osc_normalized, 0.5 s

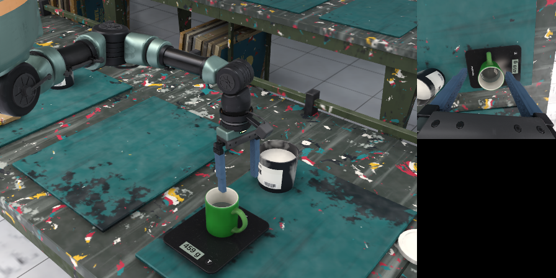R 360 -310 994, -3 -7 -100, -90 43 0, 80. Camera -429 -673 1651, 74 41 -54, 48 -88 -1

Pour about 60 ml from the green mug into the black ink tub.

[-0.071, -0.074, -0.134, -0.020, 0.011, 0.265, -1.00]
